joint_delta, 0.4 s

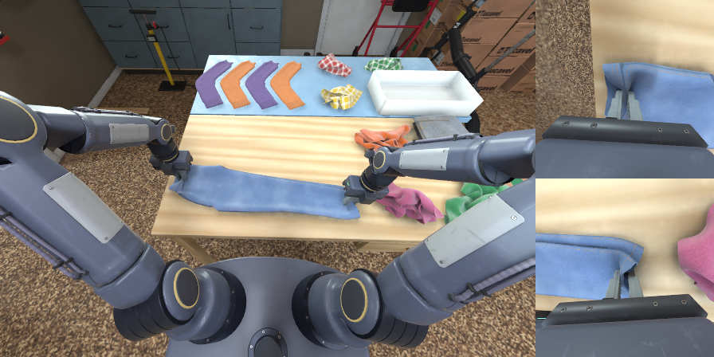R joints 8 19 -5 123 -16 36 1, 358 -253 816, 1 15 -99, 0 -99 -15, 12. L joints 17 27 6 106 -31 47 9, 434 311 820, 1 0 -100, 0 -100 0, 9. Torso joints 438. Base. Camera 41 2 1438, 54 2 -84, 3 -100 0

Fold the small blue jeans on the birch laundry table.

R500506501498504501501493 L501504500501500497500495 B500500500
